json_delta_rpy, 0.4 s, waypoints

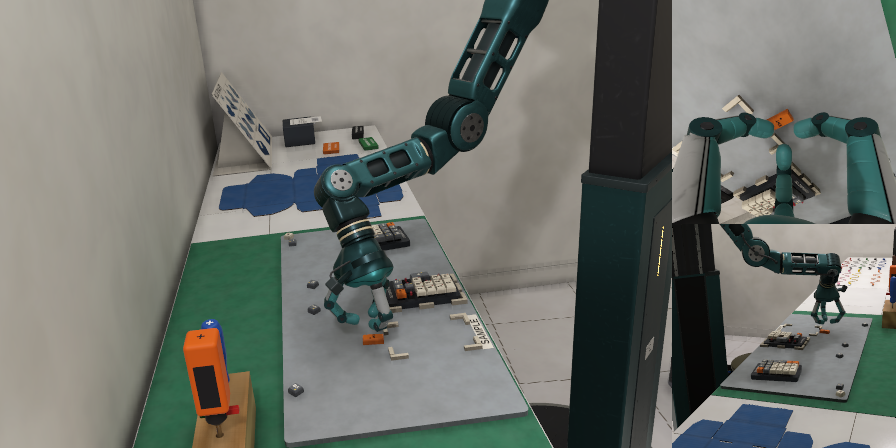R 166 445 49, 0 0 -100, 94 -35 0, 26, tips 0 -21 137, 18 11 136, -18 11 136. Base. Camera -482 1188 663, 63 -67 -39, -75 -65 -9

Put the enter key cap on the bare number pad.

{"arm": {"position": {"x": -0.1, "y": -0.1, "z": -37.2}, "thumb": {"thumb_x": 0.0, "thumb_y": 0.1, "thumb_z": 0.0}, "index": {"index_x": -0.2, "index_y": 0.5, "index_z": 0.6}, "middle": {"middle_x": -0.3, "middle_y": -0.2, "middle_z": -0.1}}}
